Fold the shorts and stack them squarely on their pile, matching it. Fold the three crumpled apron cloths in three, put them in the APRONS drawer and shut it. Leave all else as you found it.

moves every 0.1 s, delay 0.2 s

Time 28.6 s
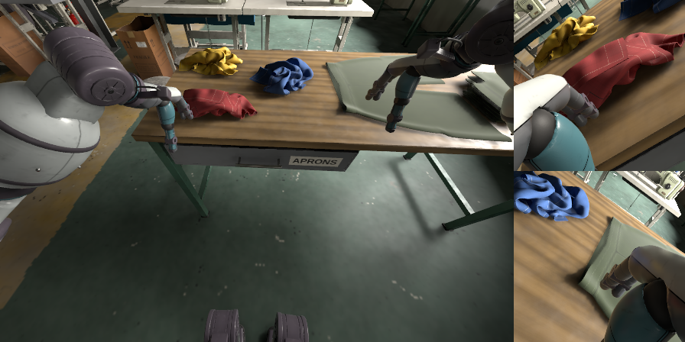C554 R587573356501600499506501600119t521486652i530630654m506630655e657565252 L441588353500600499493499400119t522514652i530370654m506370654e352585273 E503555

hold
E490496
E466485
E432470
E400456
E378446
E372444
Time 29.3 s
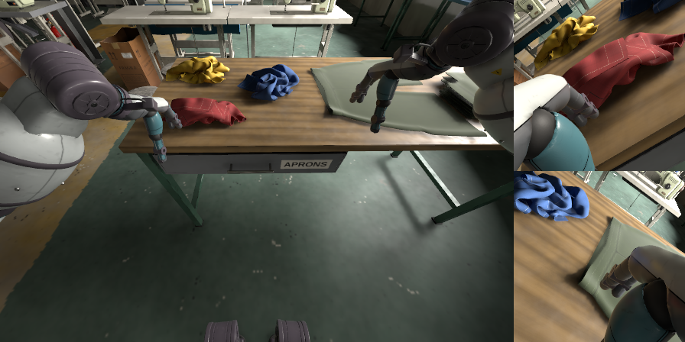C550 R567574367501600500491501600119t521486652i530630654m506630655e652566275 L424589342501600500508499400119t522514652i530370654m506370654e348586248 E494551

E385449
E413462
hold
hold
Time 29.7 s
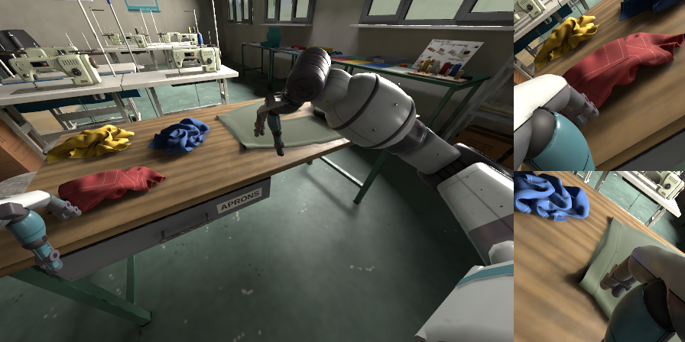C539 R501578381501600500448500585119t521486652i530630654m506630655e618570336 L383593295501600500551499414119t522514652i530370654m506370654e356590178 E468539

hold
hold
hold
hold
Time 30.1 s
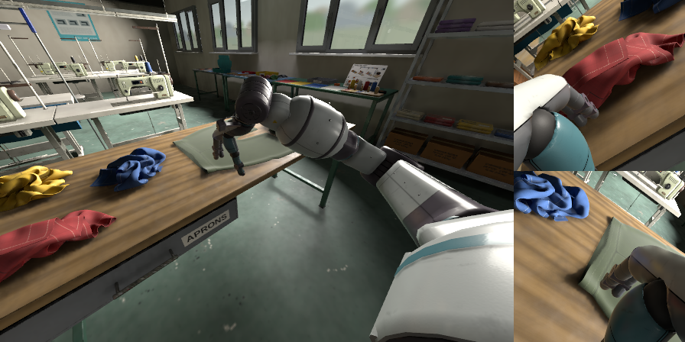C535 R475579378501600500434500575119t521486652i530630654m506630655e598571355 L374595273501600500566499424119t522514652i530370654m506370654e368591153 E458535

hold
R500499500 L500499500
R500496500e501494500 L500496500e501499501
R500491500e502487499 L500491500e503496502
R501485500e503481499 L500485500e504491502
R501481499e503478498 L501481500e504486502
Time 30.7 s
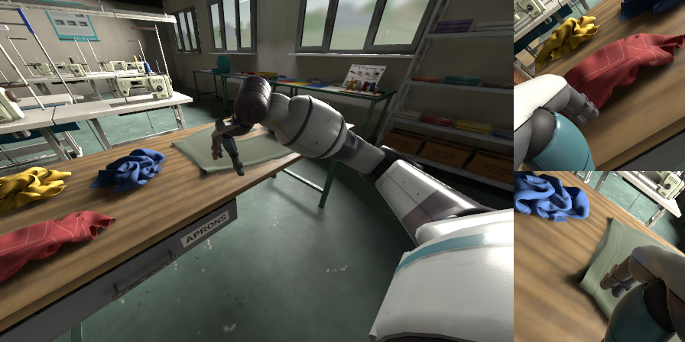C535 R474579378501600500433501575119t521486652i530630654m506630655e597572355 L373594273501600500566500425119t522514652i530370654m506370654e368592153 E458535

R500477500e502475498 L501477500e504482502
R500473500e501472499 L500473500e503480502
R500470500e500472500 L499470500e502479504
R500472500e500473499 L500472500e502479503
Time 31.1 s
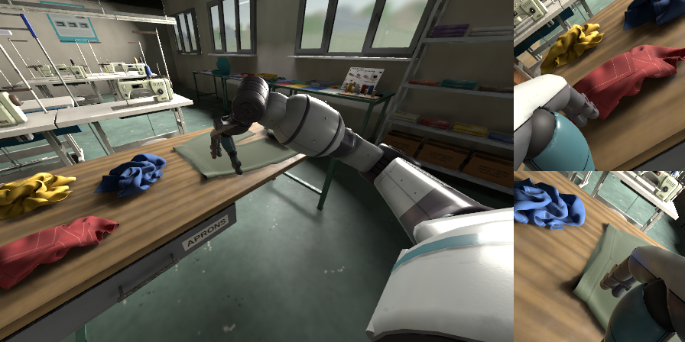C535 R473579380501600500433500575119t521486652i530630654m506630655e596570357 L372594275501600500566500425119t522514652i530370654m506370654e368594157 E458535

R500475500e501475499 L500475500e502479501
R500476500501500501500e501475499 L500476500e502480501
R500477500e501477499 L500477500e502481501
R500478500e500477499 L500478500501500501500e502481501
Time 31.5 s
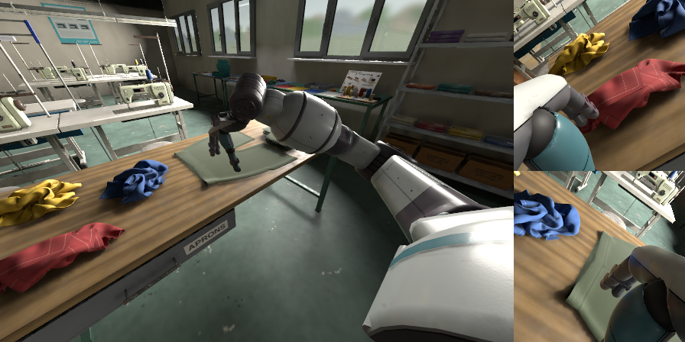C535 R471577382501600500433500575119t521486652i530630654m506630655e594570358 L370593277501600500566500425119t522514652i530370654m506370654e367596159 E458535

R500481500e500479499 L500481500e502482499
R500481500e500480499 L500481500500500500500e502482500
R500480500e500479499 L500480500e502481501
R500477500e500477499 L500478501e502480502
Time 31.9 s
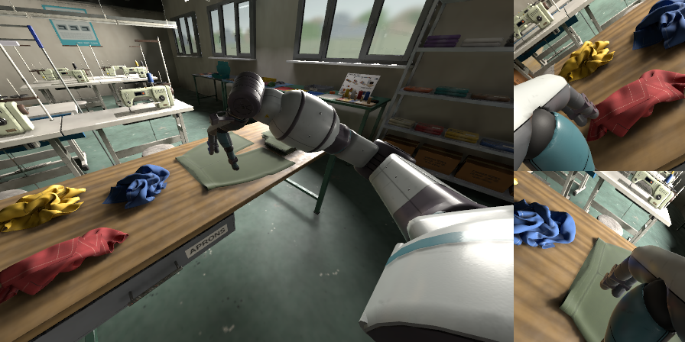C535 R470577384500600501434499575119t521486652i530630654m506630655e594569359 L369592278500600501566501425119t522514652i530370654m506370654e366597161 E458535

R500477500e500476499 L500477500e502479501
R500478500e500476499 L500477500e502479500
R500478500e500476499 L500477500e502479500
R500477500e500476499 L500478500e502479500
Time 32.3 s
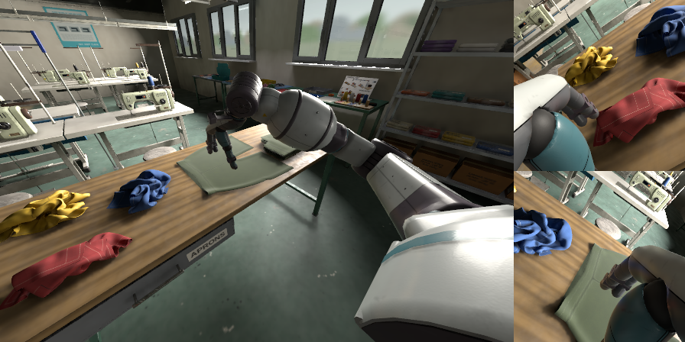C535 R468577385500600501434499575119t521486652i530630654m506630655e592569360 L367592280500600500566500425119t522514652i530370654m506370654e366598163 E458535

R500478500e501476498 L500479500e503479499
R500478500e501475498 L500478500e503479499
R500477500e501475498 L500477500e503478500
R500478500e501475497 L500478500e504478499
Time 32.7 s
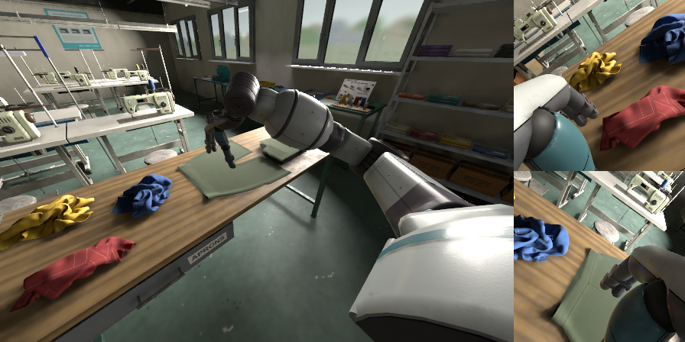C535 R467578387500600501434499575119t521486652i530630654m506630655e591569362 L366593282500600500566500425119t522514652i530370654m506370654e365599166 E458535

R500478500e502474497 L500477500e505477499
R500477500e502472496 L500477500e505476498
R501480500e503473495 L500481500e506477497
R500486500e504475494 L500486500e508479495
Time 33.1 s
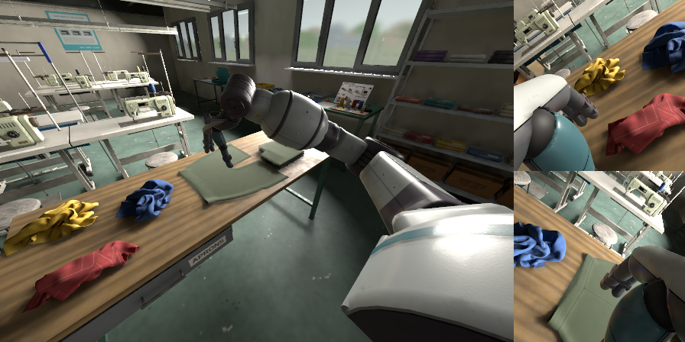C535 R464579390500600501433499575119t521486652i530630654m506630655e588569363 L363594285500600501566500425119t522514652i530370654m506370654e364600168 E458535

R500492500e504480495 L501492500e508485495
R500498500499500499500e502489497 Le506494498
R500503501 L500503500
L499500501500500500500
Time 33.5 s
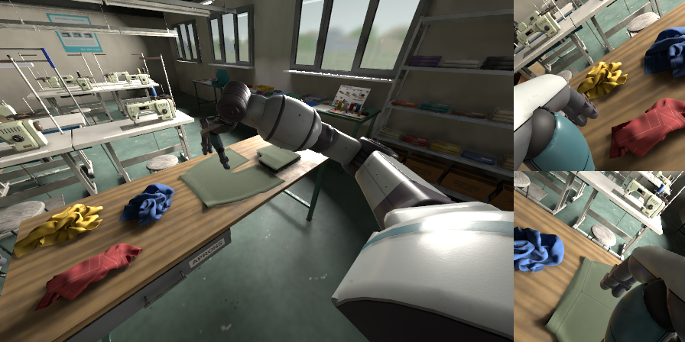C535 R461584394500600501433500575119t521486652i530630654m506630655e586569365 L360600289500600500566500425119t522514652i530370654m506370654e363602171 E458535

hold
hold
R501498499
hold
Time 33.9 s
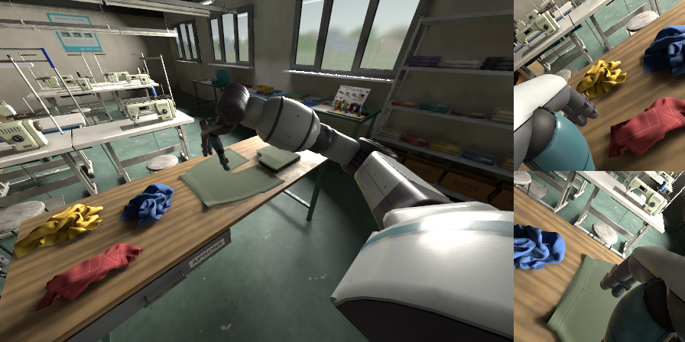C535 R460585394501600500433501575119t521486652i530630654m506630655e586569365 L360601289501600500566500425119t522514652i530370654m506370654e364602170 E458535

B500498500
B501496500
B502493500
B503490500
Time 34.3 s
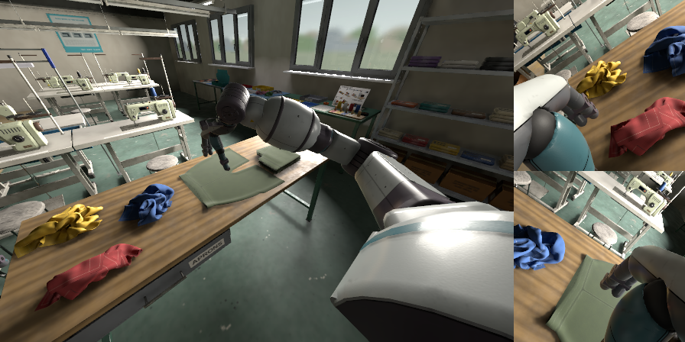C535 R461585394501600500433501575119t521486652i530630654m506630655e586569365 L360600289501600500566500425119t522514652i530370654m506370654e364602171 E458535

B503488500
B504486500
B504483500
B505481500
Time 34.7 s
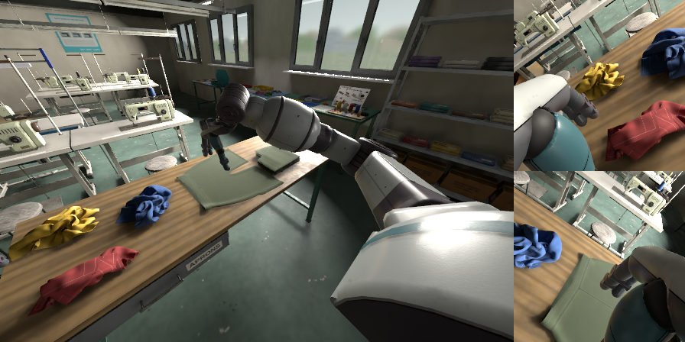C535 R461585394501600500433501575119t521486652i530630654m506630655e586569364 L359600289501600500566500425119t522514652i530370654m506370654e363602170 E458535

B505479500
B506477500
B506474500
B507472501
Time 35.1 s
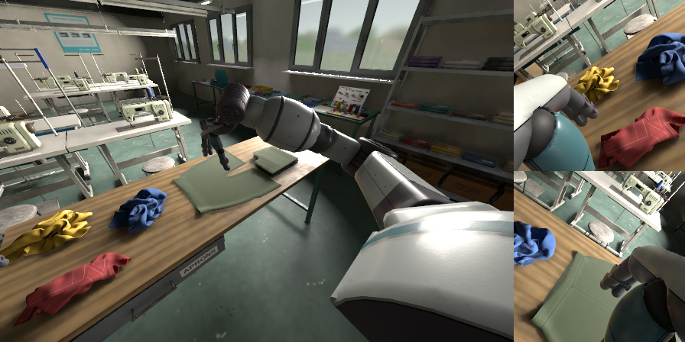C535 R461585394501600500433501575119t521486652i530630654m506630655e586569364 L359600289501600500566500425119t522514652i530370654m506370654e363602170 E458535

B507471501
B508469500
B508467500
B509466500
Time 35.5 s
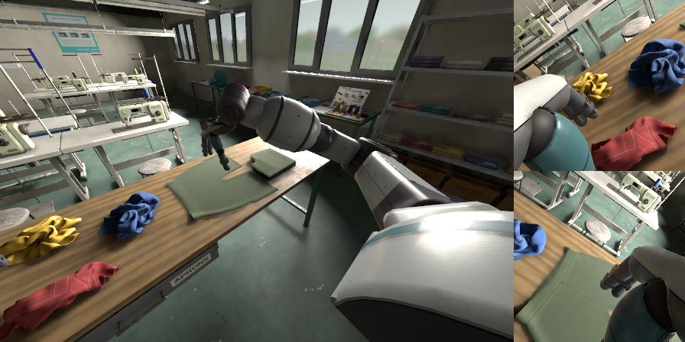C535 R461585394501600500433501575119t521486652i530630654m506630655e586569365 L359600289501600500566500425119t522514652i530370654m506370654e364602171 E458535

B509465500
B509463500
B509461500
B510460501
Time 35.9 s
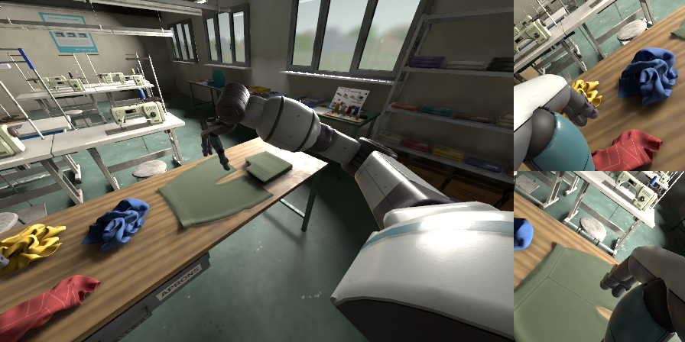C535 R461585394501600500433501575119t521486652i530630654m506630655e586569365 L360600289501600500566500425119t522514652i530370654m506370654e364602171 E458535

B510460500
B510459500
B511459500
B511458501
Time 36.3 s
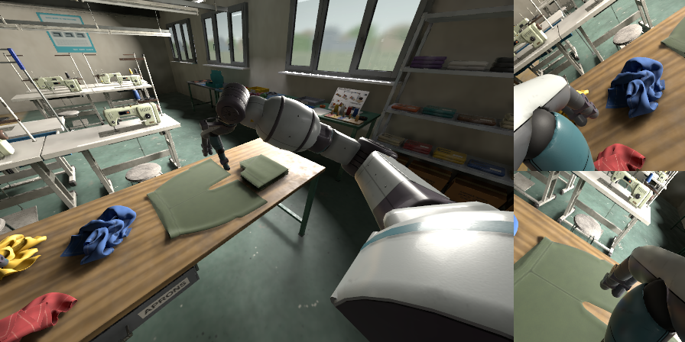C535 R461585394501600500433501575119t521486652i530630654m506630655e585569363 L359600289500600500566500425119t522514652i530370654m506370654e362602169 E458535

B511457501
B510457500
B510457500
B511458500
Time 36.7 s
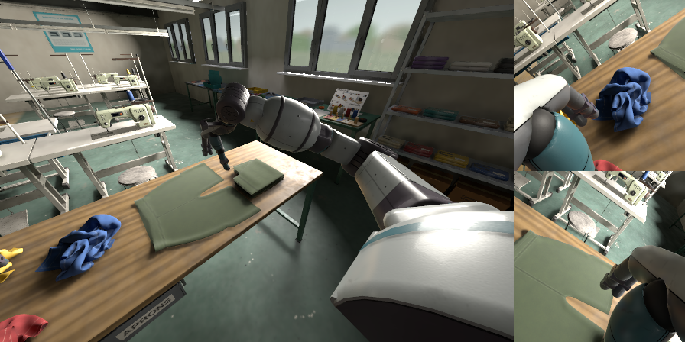C535 R461585394501600500433501575119t521486652i530630654m506630655e585569363 L360600289501600500566500425119t522514652i530370654m506370654e363602169 E458535

B511458500
B511458500
B510458500
B510459501
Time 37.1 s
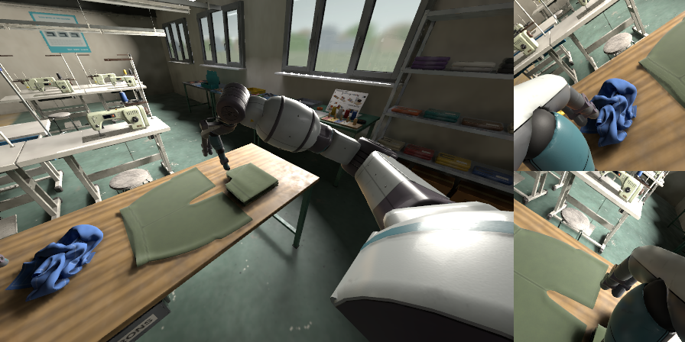C535 R461585394501600500433501575119t521486652i530630654m506630655e585569363 L359600289500600500566500425119t522514652i530370654m506370654e362602169 E458535

B510461501
B510462500
B509462500
B509463500
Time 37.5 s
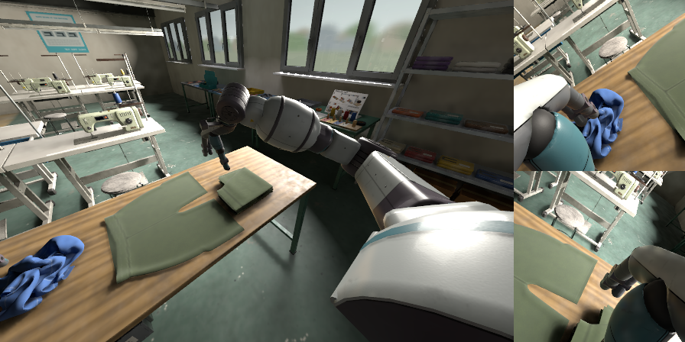C535 R460585394501600500433501575119t521486652i530630654m506630655e585569363 L359600289500600500566500425119t522514652i530370654m506370654e362602169 E458535

B509465500
B509467500
B508468500
B507470501
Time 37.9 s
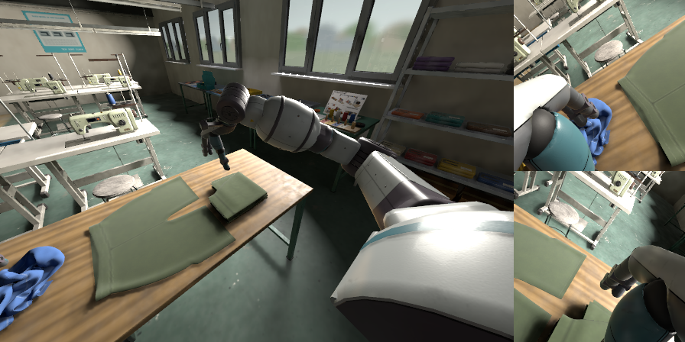C535 R460585394501600500433501575119t521486652i530630654m506630655e585569363 L359600289500600500566500425119t522514652i530370654m506370654e362602169 E458535

B507472500
B507474500
B506476500
B505478501
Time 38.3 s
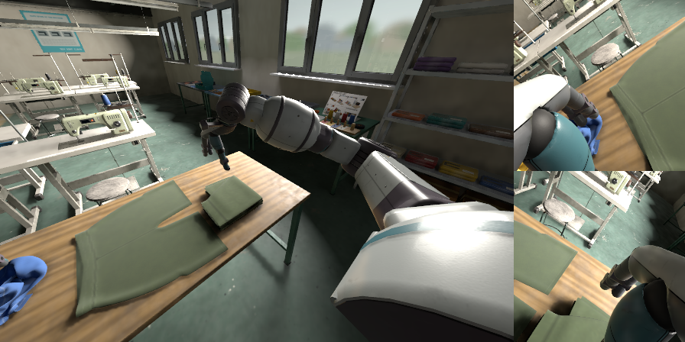C535 R461585394501600500433501575119t521486652i530630654m506630655e585569364 L359600289500600500566500425119t522514652i530370654m506370654e363602169 E458535

B505480500
B505482500
B504484500
B503487500
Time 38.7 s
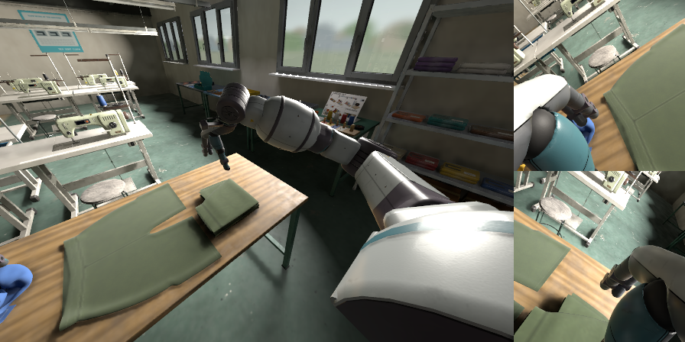C535 R461585394501600500433501575119t521486652i530630654m506630655e586569365 L359600289500600500566500425119t522514652i530370654m506370654e364602171 E458535

B502490500
B502492500
B501494500
hold
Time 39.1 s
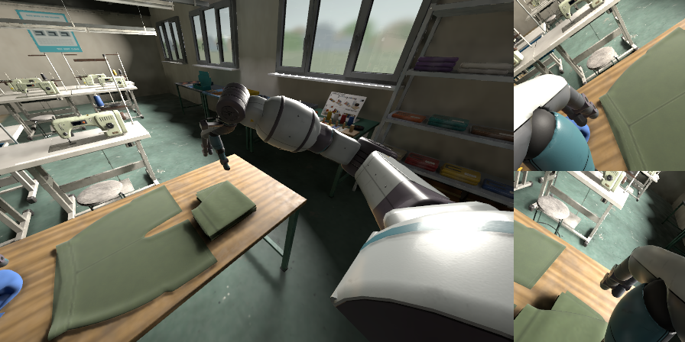C535 R461585394501600500433501575119t521486652i530630654m506630655e586569364 L359600289500600500566500425119t522514652i530370654m506370654e363602170 E458535

hold
hold
hold
E508502
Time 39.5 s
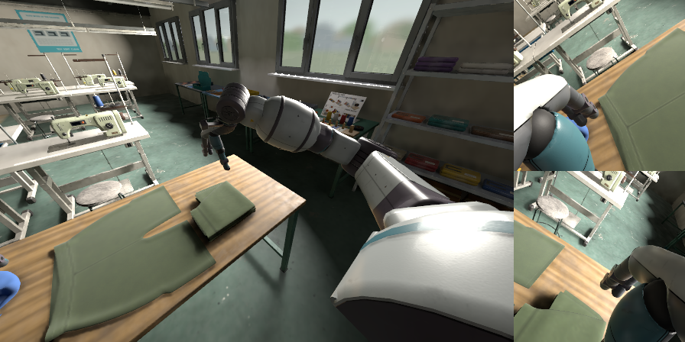C535 R461585394501600500433501575119t521486652i530630654m506630655e586569365 L359600289500600500566500425119t522514652i530370654m506370654e364602170 E458535

E531507
E565515
E598523
E620529
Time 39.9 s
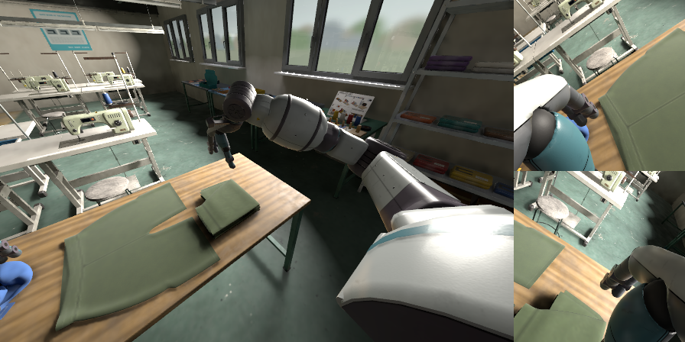C535 R470584396501600500438501578119t521486652i530630654m506630655e594569360 L363600297500600500561500421119t522514652i530370654m506370654e360602179 E461536

E623530
E608526
E576518
hold
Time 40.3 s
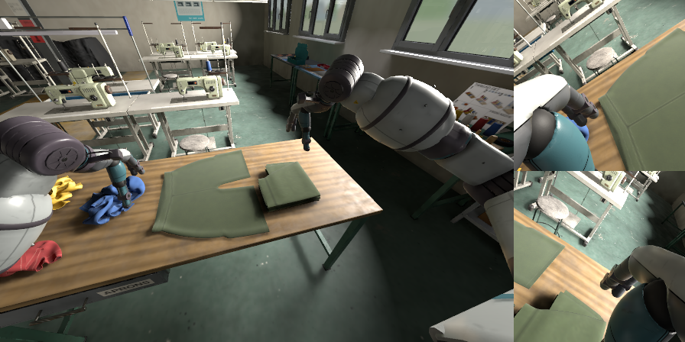C542 R549582392501600500480501598119t521486652i530630654m506630655e643566303 L409598352500600500518500402119t522514652i530370654m506370654e353600248 E488542

hold
hold
hold
hold
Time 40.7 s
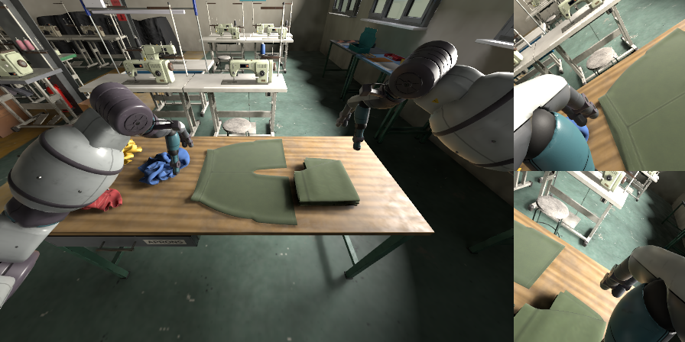C545 R580581379501600499500501600119t521486652i530630654m506630655e654565274 L435597368500600500499500400119t522514652i530370654m506370654e359599277 E500545

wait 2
B505500500
B518500500
B534500500
B546500500
B548500500
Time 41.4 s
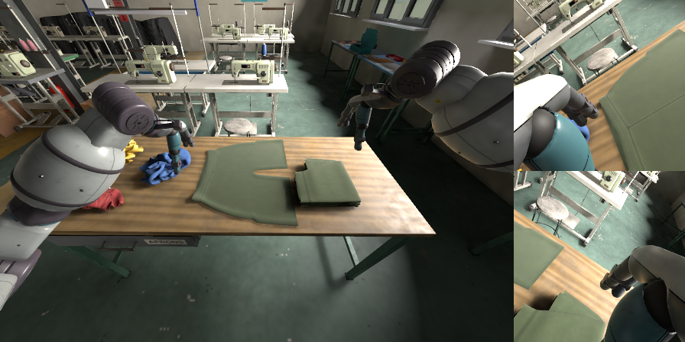C544 R581580380501600500501500600119t521486652i530630654m506630655e655566278 L435596369500600501498501400119t522514652i530370654m506370654e359599282 E500545

B540500500
B524500500
hold
hold
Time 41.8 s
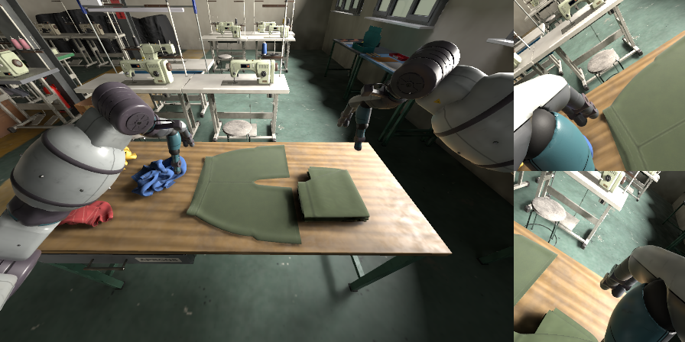C545 R581582378501600499501501600119t521486652i530630654m506630655e654565271 L435598368500600499498499400119t522514652i530370654m506370654e359598275 E500545

hold
hold
hold
hold
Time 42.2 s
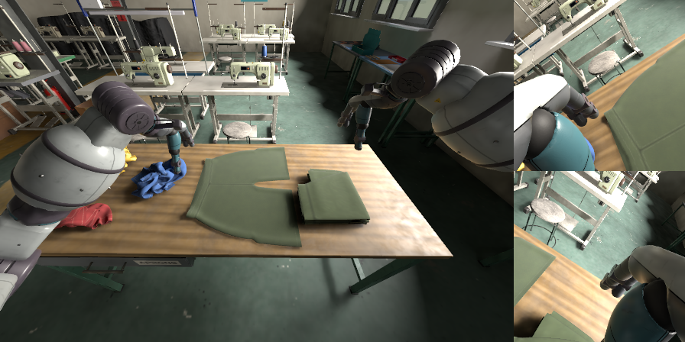C544 R581581379501600500501500600119t521486652i530630654m506630655e655566275 L435596369500600500498500400119t522514652i530370654m506370654e359599279 E500545

hold
hold
hold
hold
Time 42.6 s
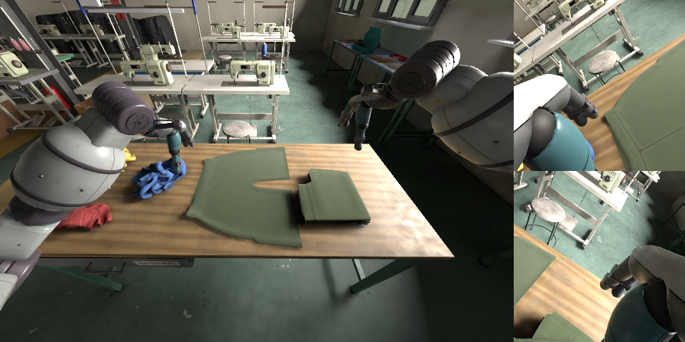C545 R581582379501600499501501600119t521486652i530630654m506630655e654565273 L435597368500600500498500400119t522514652i530370654m506370654e359599277 E500545

hold
R499501501
R497501500500500502500
R493501499500500504500
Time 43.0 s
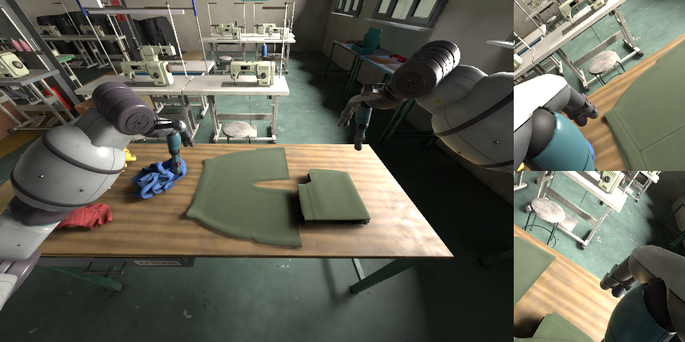C545 R581581379501600499501501600119t521486652i530630654m506630655e655565273 L435597369500600500498500400119t522514652i530370654m506370654e359599278 E500545

R490503499500499506500
R486505499500499507500e501501497
R482506499500500510500e502500497
R479505498499500512500e502501496
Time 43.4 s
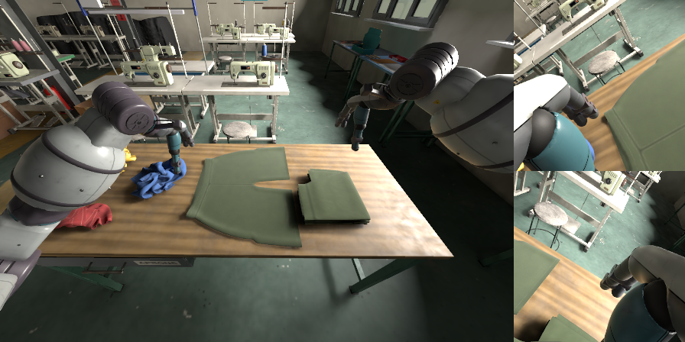C545 R578582379496600499500501600119t521486652i530630654m506630655e654566273 L435597369500600500498500400119t522514652i530370654m506370654e359599278 E500545

R476507497499500514500e501504496
R473504496499500516500e502503495
R470506494498500519500e502505494
R468504494497500521500e502505493
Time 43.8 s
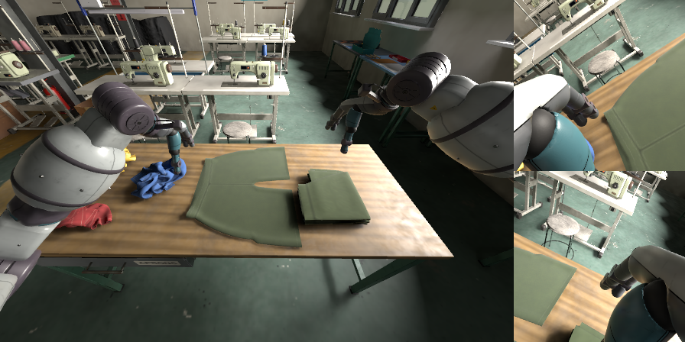C545 R569584378480598499500501600119t521486652i530630654m506630655e655567272 L435597369500600500498500400119t522514652i530370654m506370654e359599278 E500545

R466501493496501523500e502505493
R465499492495502525500e502505493
R465497491494503527500e503506491
R466491491493504530500e503506490
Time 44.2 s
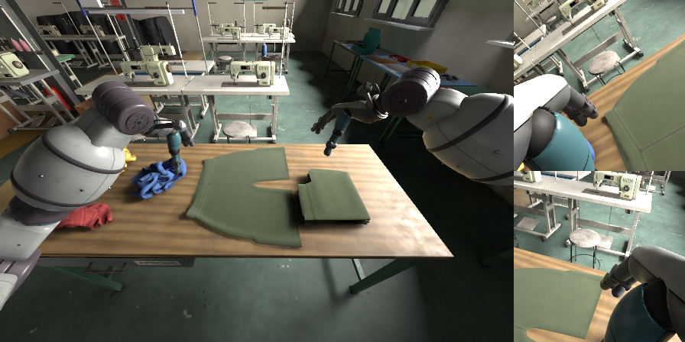C545 R554585376454589495499505600119t521486652i530630654m506630655e655569270 L435597369500600500498500400119t522514652i530370654m506370654e359599278 E500545

R468490491491505531500e503506490
R471487492489506533500e503507490
R475483494488508534500e503506489
R480481496486509535500e503507489
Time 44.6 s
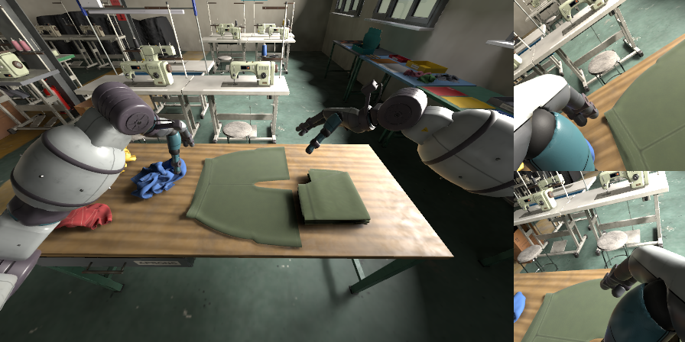C545 R539582372423563491501515599119t521486652i530630654m506630655e656571267 L435597369501600500498500400119t522514652i530370654m506370654e359599278 E500545

R486478498485509536500e503506489
R493478501483510538500e503507489
R501478505481511539500e503506488
R511479510479513540500e503506488
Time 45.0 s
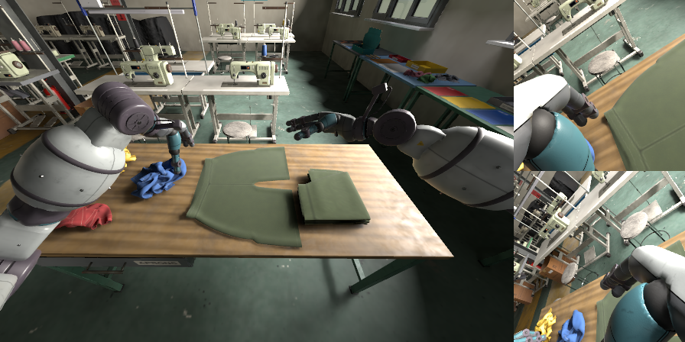C545 R529572370402519494501534594119t521486652i530630654m506630655e657573263 L435597369501600500498500400119t522514652i530370654m506370654e359599278 E500545

R521478514476514543500e503504487
R529479518473514546500
R531475522471514550500
R529473524471511553500e496511503
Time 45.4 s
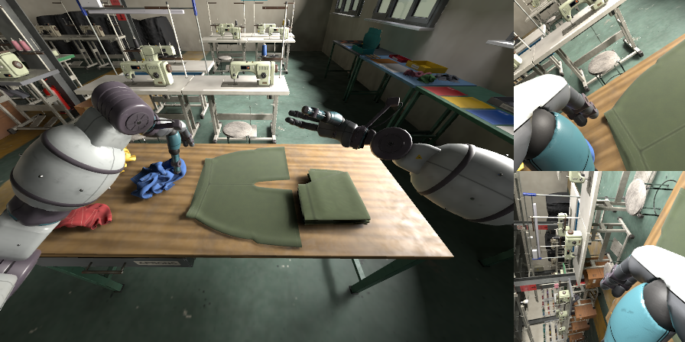C545 R533560375408464514490557581119t521486652i530630654m506630655e659575258 L435597369501600500498500400119t522514652i530370654m506370654e359599278 E500545

R527474524472509555500e492514508
R527483523472507556500e490516510
R527492522472506555500e490514511
R526506519472506555500e489515512
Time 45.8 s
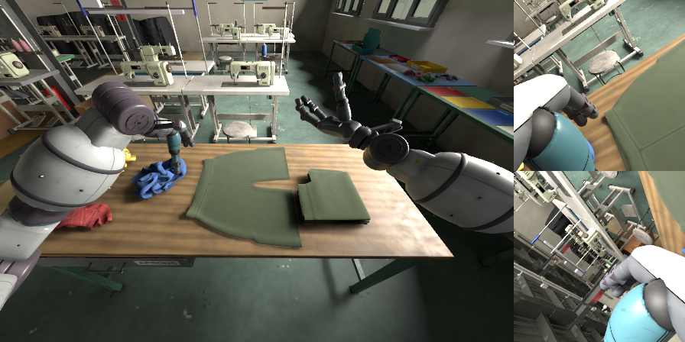C545 R547548386456425550454566559119t521486652i530630654m506630654e657579258 L435597368500600500498500400119t522514652i530370654m506370654e359599278 E500545

R524514516473506554500e489515511
R521523512473506552500e489514510
R515531508473507551500e489514510
R510535503474508549500e488513510
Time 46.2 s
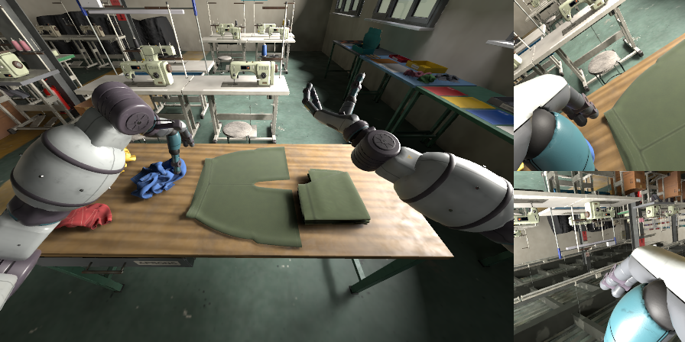C545 R561549395518441579417534544119t521486652i530630654m506630654e653585262 L435597369500600500498500400119t522514652i530370654m506370654e359599278 E500545

R504539498475509547500e488513510
R500542494476509545500e489513509
R495542489477510542500e489513509
R491540485477511539500e489511509
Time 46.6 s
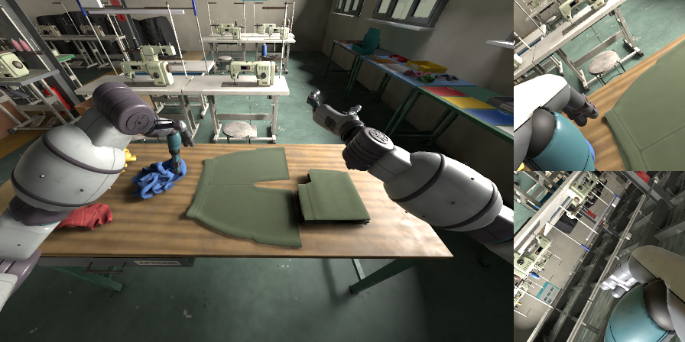C545 R568566398550498587414489549119t521486652i530630654m506630654e649591266 L435597369500600500498500400119t522514652i530370654m506370654e359599278 E500545

R488539481477512536500e489510509
R486536478478513533500e489510508
R485533476479513530500e489510508
R484529475480512527500e490509507
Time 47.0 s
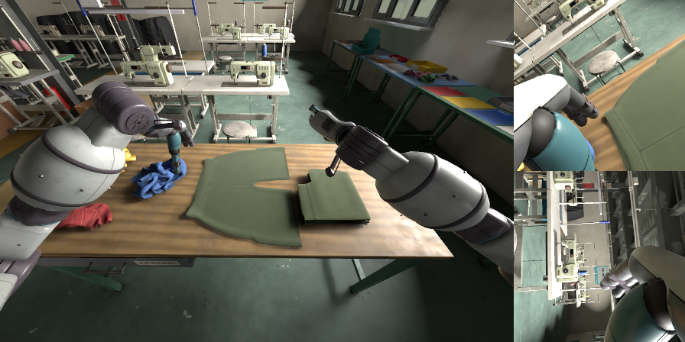C545 R565585391547553571437464569119t521486652i530630654m506630654e645595269 L435597369500600500498500400119t522514652i530370654m506370654e359599278 E500545

R484527474480512523500e491509507
R485522474482512520500e491508507
R485518474483512518500e491506506
R486517475484511515500e492506505
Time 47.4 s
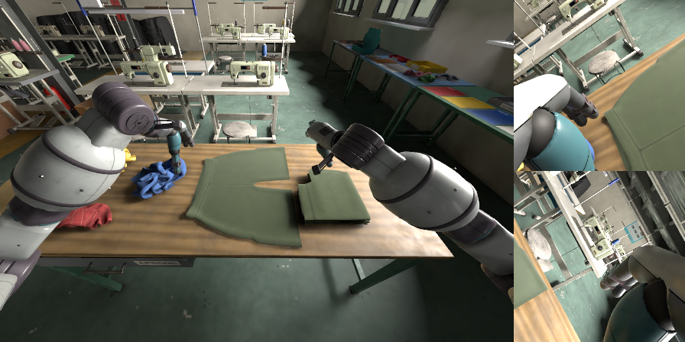C545 R557599379529585544466467588119t521486652i530630654m506630654e641599271 L435597369500600500498500400119t522514652i530370654m506370654e359599278 E500545

R488513476485510513500e493505505
R489512478487509510500e494506505
R491508481489508509500e494505505
R492506484490506507500e495503504
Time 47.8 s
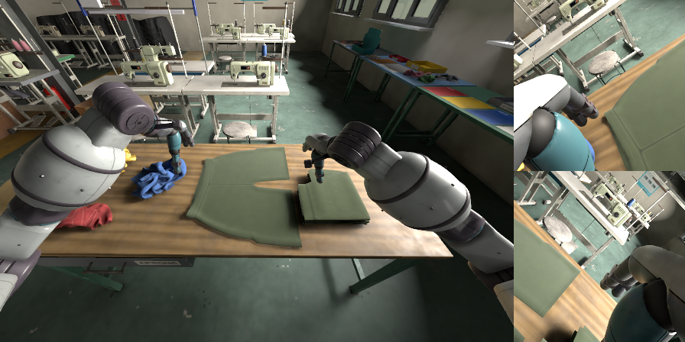C545 R551607368512597520487482597119t521486652i530630654m506630654e638602273 L435597369500600500498500400119t522514652i530370654m506370654e359599278 E500545

R494505486491505505500e496503503
R495504489493504504500e496502503
R497503492495504503500e497502502
R498502495e498501502
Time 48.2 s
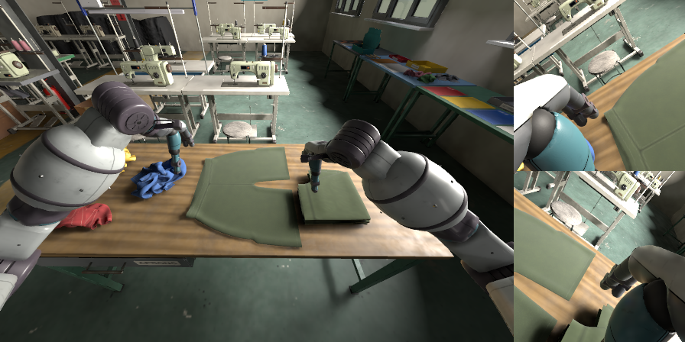C545 R547610360503600505497495600119t521486652i530630654m506630654e636604274 L435597369500600500498500400119t522514652i530370654m506370654e359599278 E500545

hold
R499501499499500500500
hold
hold
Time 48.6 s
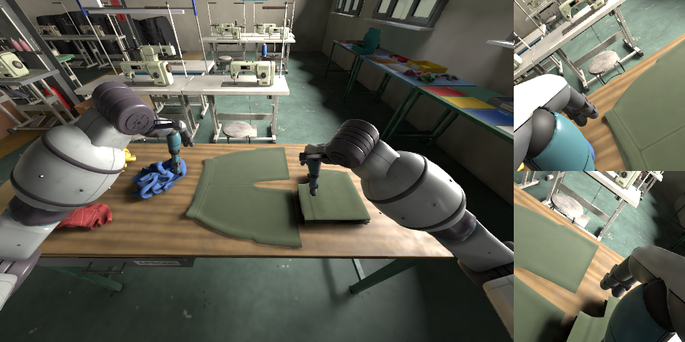C545 R546611357500600501501499600119t521486652i530630654m506630654e635604275 L435597368500600500498500400119t522514652i530370654m506370654e359599278 E500545

R500500499
R498502496t500503501i500497501m500496500 L500504498t500497501i500503501m500504500
R496505492t500507501i500493501m500493500 L499510496t500493501i500507501m500507500
R493509488t500510501i500490501m500490500 L498516494t500490501i500510501m500510500
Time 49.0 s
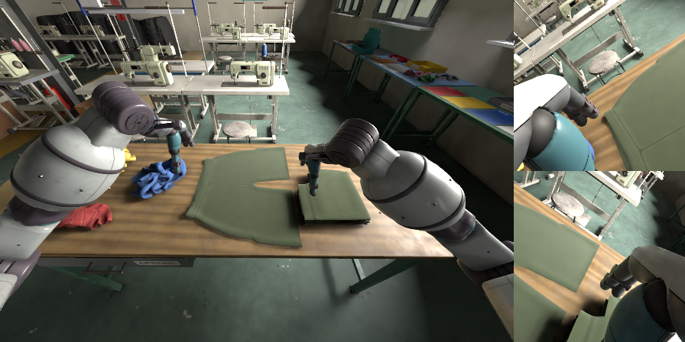C545 R546611357500600500501500600119t521486652i530630654m506630654e635604275 L435597368500600500498500400119t522514652i530370654m506370654e359599278 E500545

R492511485t500511500i500490500m500489500 L498519492t500489500i500510500m500511500
R491514483t500510500i500490500m500489500 L498522491t500490500i500510500m500511500
R490515482t500510500i500490500m500489500 L498525491t499490500i500510500m500511500
R490517482t500510500i500490500m500489500 L498526492t500490500i500510500m500511500
